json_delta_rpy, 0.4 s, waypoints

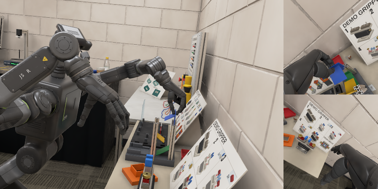R 361 -449 296, 0 0 -100, 100 0 0, 96, tips 15 -12 123, 21 106 124, 4 106 125, -13 107 122, -28 104 102. L 577 26 233, 4 1 -100, -100 1 -4, 0, tips 15 -40 124, 23 -53 125, 6 -54 125, -10 -43 56, -22 -42 51. Base. Camera 511 -1090 524, -8 98 -20, 99 10 10

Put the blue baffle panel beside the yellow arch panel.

{"right": {"position": {"x": -0.2, "y": 0.5, "z": 0.4}}, "left": {"position": {"x": 0.0, "y": 0.0, "z": -52.0}, "rotation": {"roll": 0.0, "pitch": 0.1, "yaw": 0.1}, "thumb": {"thumb_x": 1.2, "thumb_y": -9.5, "thumb_z": -3.2}, "index": {"index_x": -1.2, "index_y": 5.9, "index_z": -2.4}, "middle": {"middle_x": 0.5, "middle_y": 3.7, "middle_z": -2.2}, "ring": {"ring_x": -0.2, "ring_y": 0.2, "ring_z": -0.1}, "little": {"little_x": 0.7, "little_y": 0.8, "little_z": 0.4}}, "base": {"forward": 0.2, "left": -0.4, "turn_left": 0.0}}
